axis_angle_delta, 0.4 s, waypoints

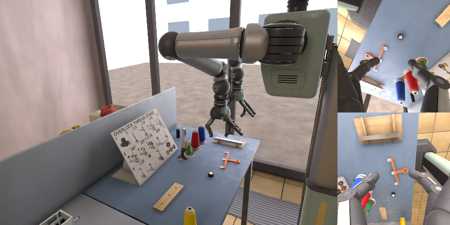R 327 -304 245, -1 0 -100, -100 0 1, 56, tips 0 -38 145, 23 102 129, 0 36 146, -23 103 129. L 323 0 241, 2 -1 -100, 86 51 1, 54, tips 0 37 144, 23 -101 131, 0 -35 146, -23 -103 129. Base. Camera 4 944 701, 51 -80 -33, -85 -52 -5

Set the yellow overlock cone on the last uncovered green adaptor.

right position: -0.5 0.2 0.2; rotation: -0.36 -0.93 0.00 0.3; gripper: 5.7; thumb: 0.0 0.0 0.0; index: 0.0 0.0 0.0; middle: 0.0 0.1 0.0; ring: 0.0 0.0 0.0
left position: -0.5 0.2 0.2; rotation: -0.38 -0.88 -0.29 0.3; gripper: 5.5; thumb: 0.0 0.0 0.0; index: 0.0 -0.2 -0.2; middle: 0.0 -0.1 0.0; ring: 0.0 0.0 0.0
base: 0.0 0.0 0.0
